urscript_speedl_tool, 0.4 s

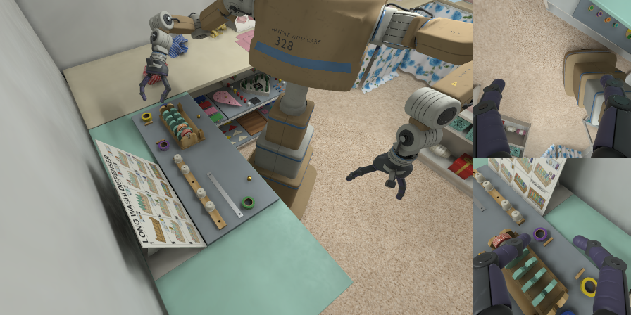R -337 661 808, -15 64 -75, -98 0 19, 57, tips 0 -37 146, 0 37 146. L 428 666 395, 0 100 0, -90 0 44, 126, tips 0 75 146, 0 -74 147. Base. Camera 1675, 0 80 61, 100 0 0

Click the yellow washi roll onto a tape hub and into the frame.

speedl(in_tool([-0.038, 0.028, 0.010, 0.00, 0.00, 0.00]), a=5) # right
rq_move(131) # right
set_thumb([0.000, -0.005, 0.000]) # right
set_index([0.000, 0.005, 0.000]) # right
speedl(in_tool([0.000, -0.001, 0.000, 0.00, 0.00, 0.00]), a=5) # left
rq_move(0) # left
set_thumb([0.000, 0.000, 0.000]) # left
set_index([0.000, 0.000, 0.000]) # left
set_base([0.000, 0.000, 0.000])
